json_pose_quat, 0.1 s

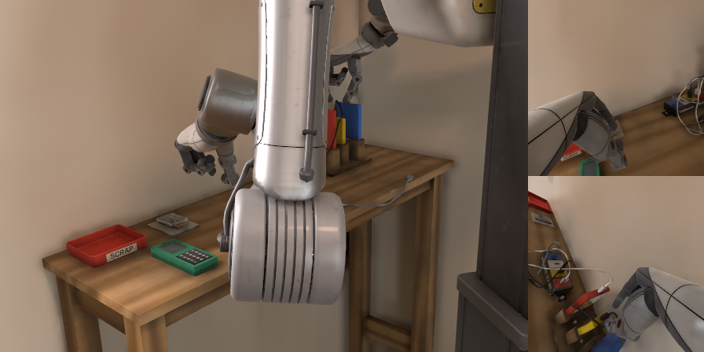R 776 -33 167, 16 4 -99, 40 91 10, 10, tips 15 32 134, 17 69 135, 7 48 77, -11 44 71. L 413 299 122, 34 -23 -91, -81 -56 -16, 10, tips 17 -32 122, 18 -70 124, 7 -47 80, -11 -43 71. Base. Camera -574 415 449, 93 -18 -31, -21 -98 -4
{"right": {"position": [0.776, -0.033, 0.167], "rotation": [0.076, 0.206, 0.975, 0.037], "gripper": 0.010, "thumb": [0.015, 0.032, 0.134], "index": [0.017, 0.069, 0.135], "middle": [0.007, 0.048, 0.077], "ring": [-0.011, 0.044, 0.071]}, "left": {"position": [0.413, 0.299, 0.122], "rotation": [0.019, 0.858, -0.467, 0.210], "gripper": 0.010, "thumb": [0.017, -0.032, 0.122], "index": [0.018, -0.070, 0.124], "middle": [0.007, -0.047, 0.080], "ring": [-0.011, -0.043, 0.071]}, "base": [0.000, 0.000, 0.000]}

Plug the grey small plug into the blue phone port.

{"right": {"position": [0.763, -0.041, 0.201], "index": [0.016, 0.069, 0.135], "middle": [0.007, 0.048, 0.079], "ring": [-0.011, 0.044, 0.070]}, "left": {"position": [0.409, 0.296, 0.129], "rotation": [0.019, 0.858, -0.468, 0.210], "thumb": [0.017, -0.031, 0.122], "index": [0.018, -0.069, 0.124], "ring": [-0.011, -0.043, 0.072]}}
